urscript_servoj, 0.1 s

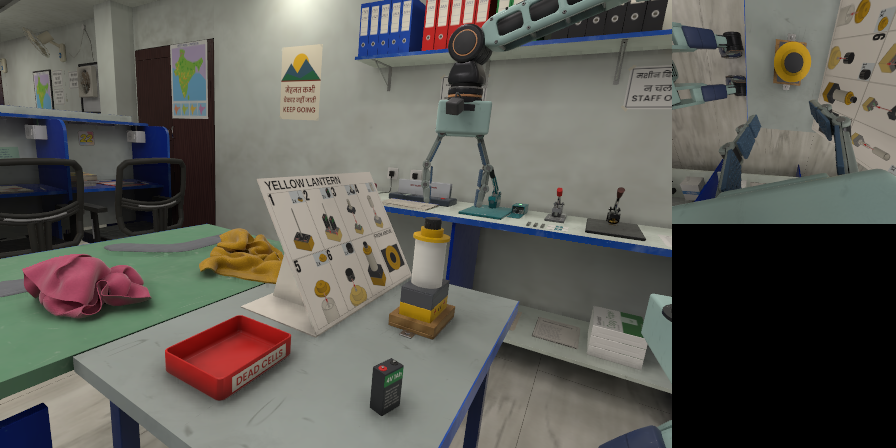R joints 4 8 -6 101 0 71 66, 451 -70 246, 0 -1 -100, 97 24 0, 86. Torso joints 280. Base. Camera 317 721 337, 44 -88 -21, -89 -46 6
servoj([0.0661, 0.1398, -0.1034, 1.7604, 0.0065, 1.2395, 1.1538])
rq_move(95)
set_torso([0.280])
set_base([0.000, 0.000, 0.0000])

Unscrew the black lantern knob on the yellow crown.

servoj([0.0055, 0.1373, -0.1143, 1.7381, 0.0082, 1.2627, 1.5936])
rq_move(113)
